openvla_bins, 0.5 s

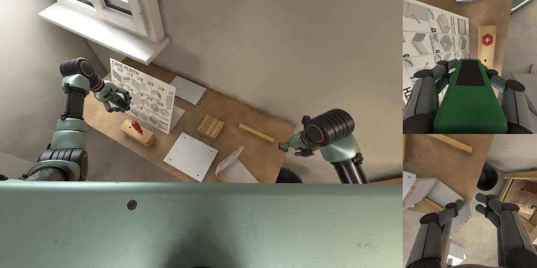R 335 60 616, 14 33 94, 98 8 -17, 21, tips 0 -20 145, 12 18 147, -12 18 147. L -359 -134 768, 20 32 93, -54 82 -16, 35, tips 0 26 145, 12 -27 146, -12 -26 146. Base. Camera 908, 0 -42 -91

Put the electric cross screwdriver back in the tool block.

128 128 128 128 128 128 41 128 128 128 128 128 128 128 128 128 103 148 146 108 98 129 41 128 128 128 128 128 128 128 128 128 128 128 128
